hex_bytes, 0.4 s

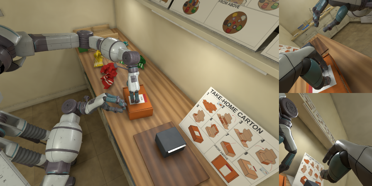R -84 599 496, 91 41 -8, 41 -91 -4, 26, tips 21 35 153, 30 81 155, 6 81 155. L -31 706 665, 1 100 0, -25 0 97, 23, tips 22 -36 153, 29 -80 155, 5 -80 154. Base. Camera 1659, 1 70 71, 100 -2 0

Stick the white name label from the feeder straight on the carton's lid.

800800800800800800C9080080080080080080080080080082B8FB64D800800800CAB7DF7F97FE800800800800800800800800800
